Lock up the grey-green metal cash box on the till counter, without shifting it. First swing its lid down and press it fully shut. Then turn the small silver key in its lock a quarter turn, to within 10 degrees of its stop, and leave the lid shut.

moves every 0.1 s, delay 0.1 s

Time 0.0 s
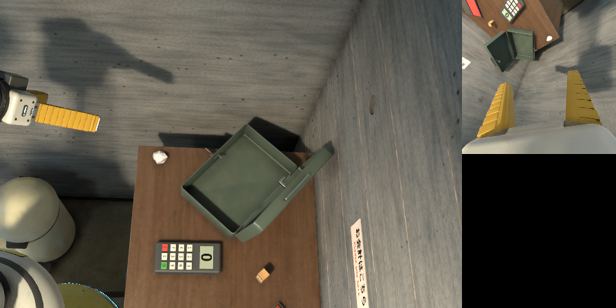C566 R444720365551579533419532549111e375656239

hold
R501500500500501500500
R504500500501503501500
R512500499503509503500
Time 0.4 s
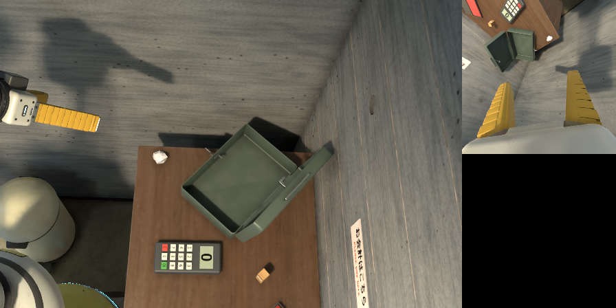C566 R445720365551579533419532550111e375655240

R522500498506517506460
R533500497508525508460
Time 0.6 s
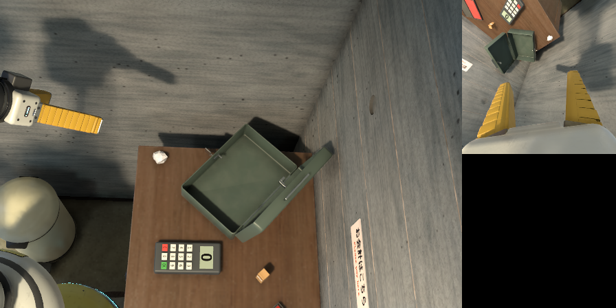C566 R446720365552579532421529554111e374655241

R541500496510531509460
R546499495512536509475
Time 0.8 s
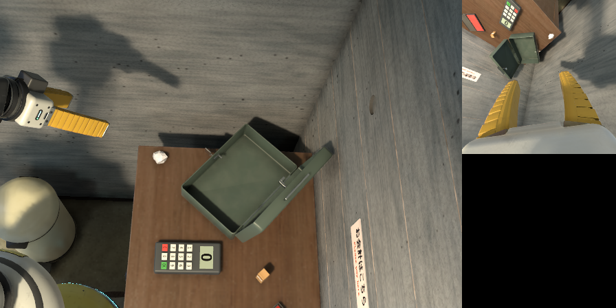C566 R453720364552581528430521569072e373653246

R547499495513537509500
R546500495513537508500
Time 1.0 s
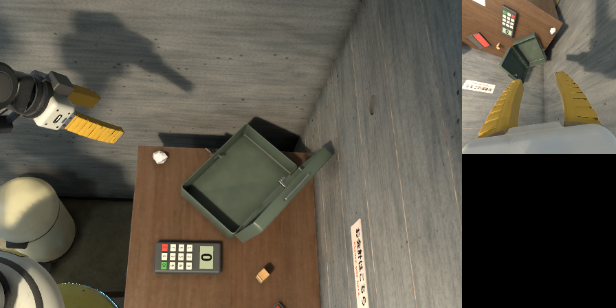C566 R463720363553582522450510586069e372649254

R547500495513538507500
R547499495513538505500
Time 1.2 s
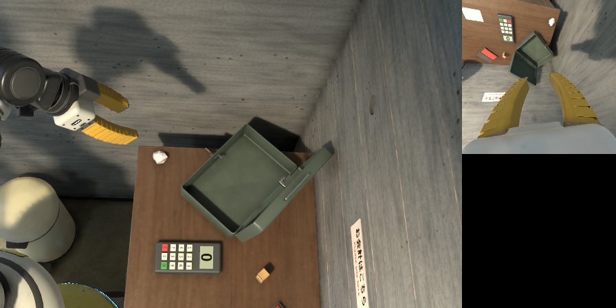C566 R475720361553584514481495598048e376645266

R547499495512538505500
R546499495512538504500
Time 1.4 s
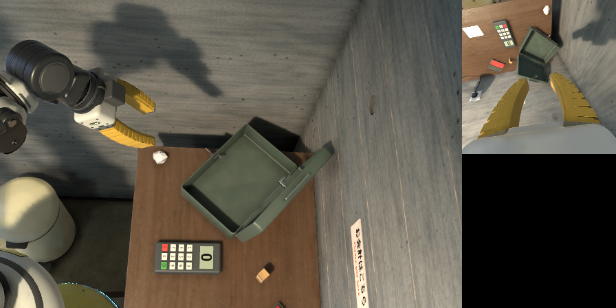C566 R485720359553585508509485599048e380643274

R547500495513538503500
R547500495513538502500
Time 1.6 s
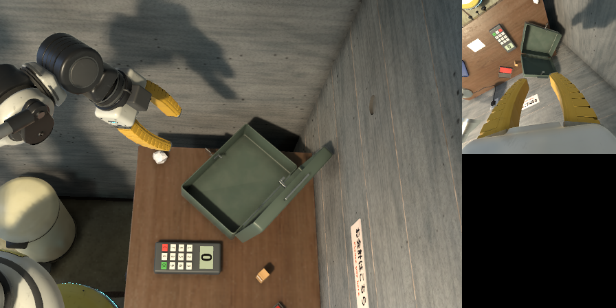C566 R495719357551586501536477590048e386642281

R547500495513539501500
R546499496512538500500
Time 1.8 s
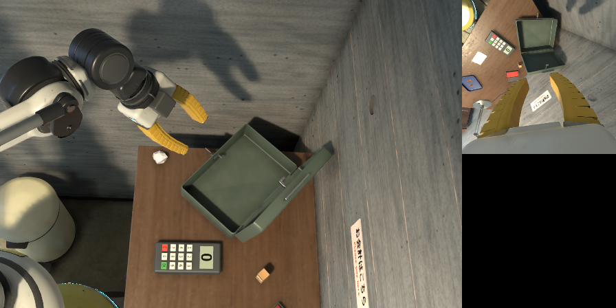C566 R505720356549587496560469574048e393642288

R547499495512538500500
R547500495512538499500
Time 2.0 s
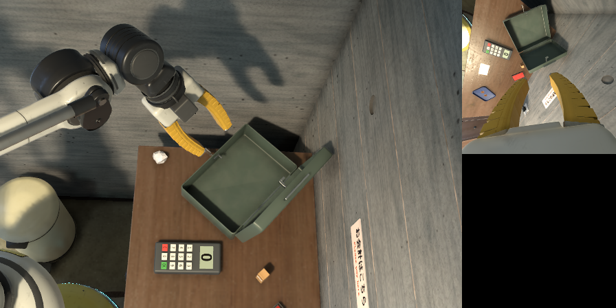C566 R514719354547587490578464552048e401642294

R546500495511538498500
R546500496511539498500
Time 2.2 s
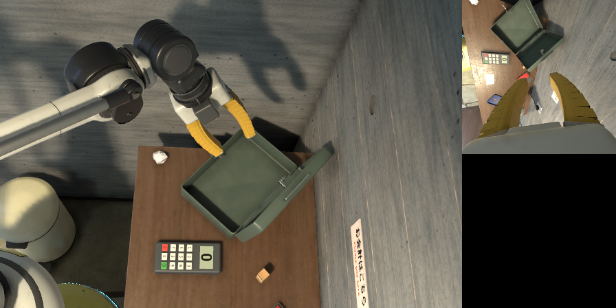C566 R524720353544588485588460525048e409644299

R546499496511539497500
R544500496510537496500
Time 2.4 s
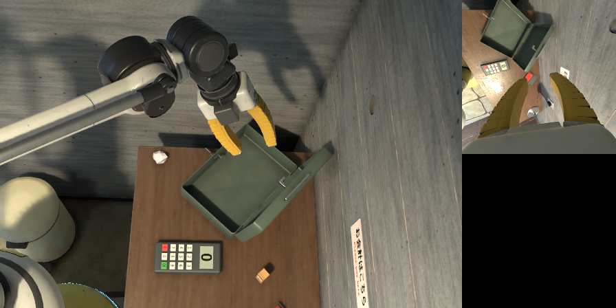C566 R534719351540589480591458495048e419648304

R542500495509536495500
R536500496507531496500
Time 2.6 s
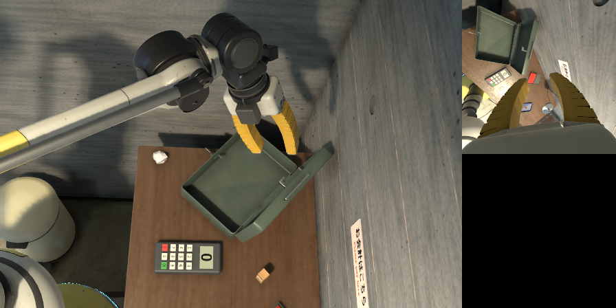C566 R544719350537590475584457468048e428652308

R529500497506524496500
R519500498504516497500
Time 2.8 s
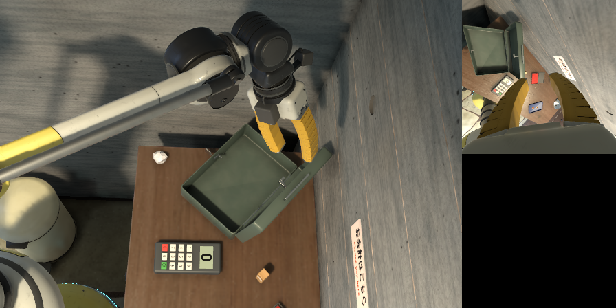C566 R551719349533590472574457448048e435656311

R510499498502508498500
R503499500500503499500
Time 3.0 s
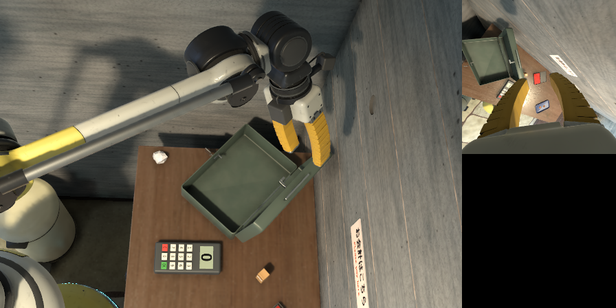C566 R555719348532590471567457440048e437658312

hold
hold
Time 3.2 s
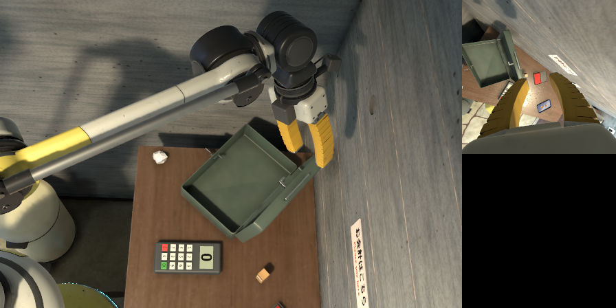C566 R555719348532590470566456439048e438658312

R500500500
hold
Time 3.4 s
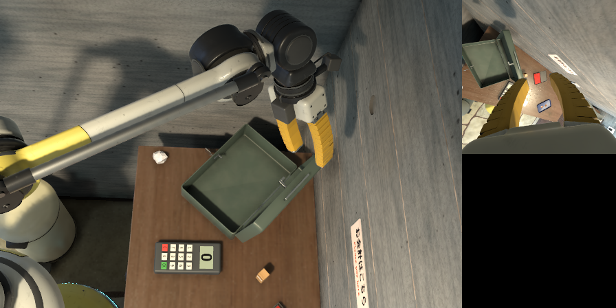C566 R555719348532590470566456439048e438658312

R500502500
R500506500e499505499
R500511500e500512500
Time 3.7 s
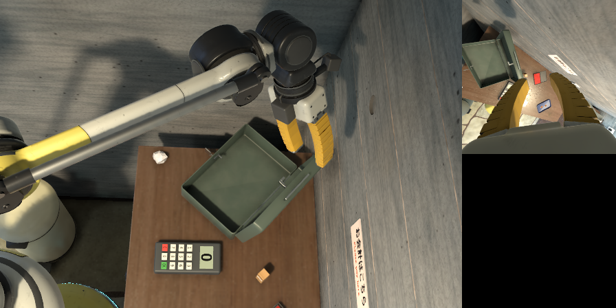C566 R555720348532590470566456439048e437659312

R500517500e500518500
R500521500e500520500
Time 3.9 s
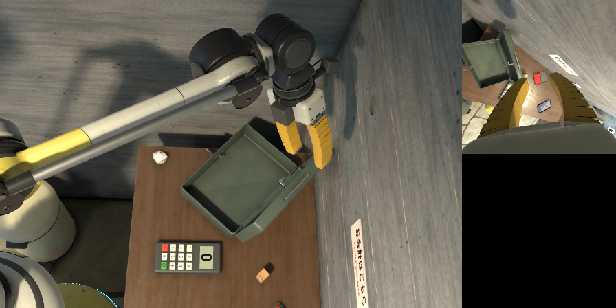C566 R555723348532590470566456439048e437663312

R500525500e500521500
R500525500e500521500
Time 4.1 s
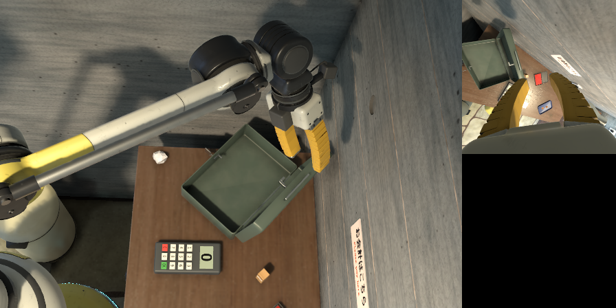C566 R555728348532590470566456439048e438667312

R500523500e500521500
R500520500e500520500
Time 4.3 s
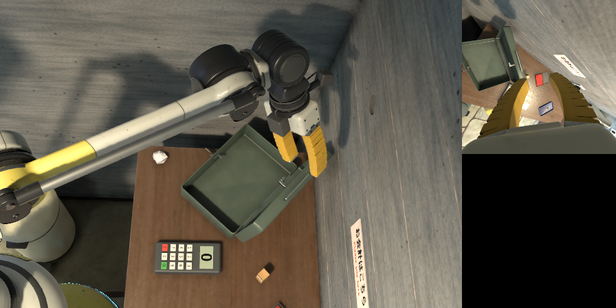C566 R555733348532590470566456439048e438672312

R500520500e500520500
R500520500e500520500
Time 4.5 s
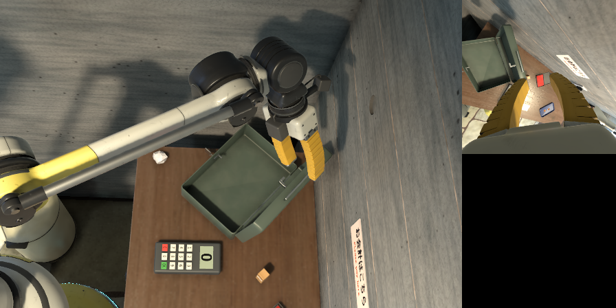C566 R555738348532590470566456439048e438676312

R500519500e500520500
R500519500e500520500
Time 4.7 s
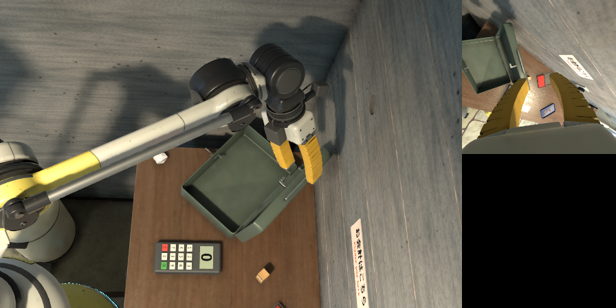C566 R555742348532590470566456439048e438680312

R500520500e500521500
R500520501e500520500
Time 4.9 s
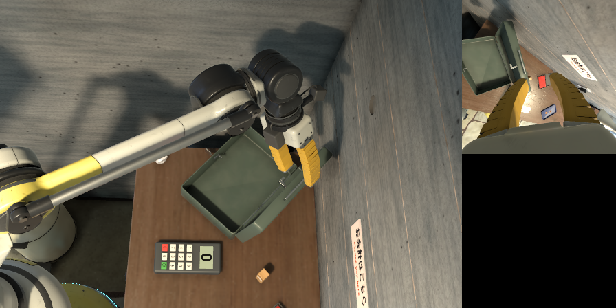C566 R555746348532590470566456439048e438684312

R500520500e500520500
R500519500e499520499
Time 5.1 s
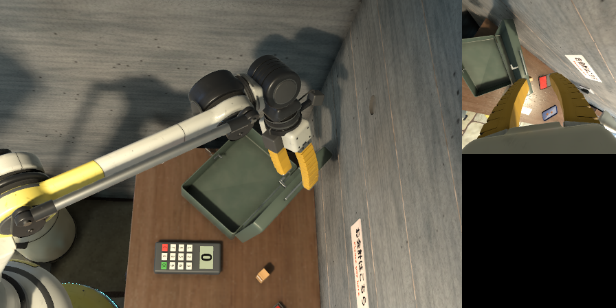C566 R555751348532590470566456439048e438689312

R500519500e499520499
R500521500e499520500
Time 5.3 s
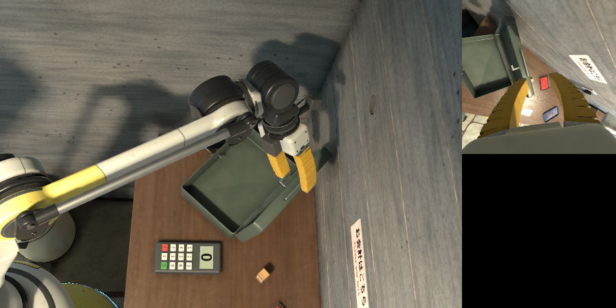C566 R555755348532590470566456439048e438693312

R500520500e499519499
R500518500e499519499
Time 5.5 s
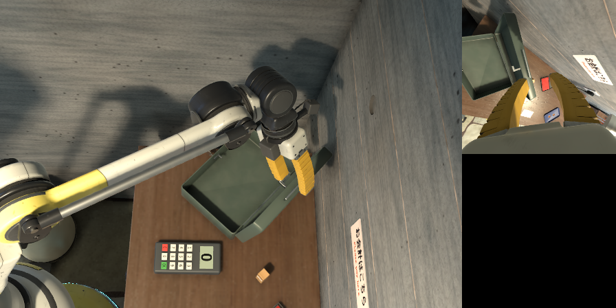C566 R555759348532590470566456439048e438697312

R500518500e499519499
R500519500e499520499
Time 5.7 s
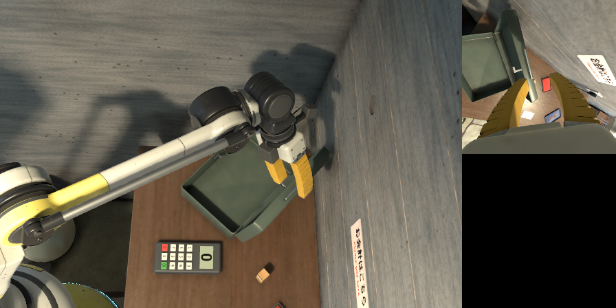C566 R555763348532590470566456439048e438701312

R500516500e499519499
R500511500e499517499
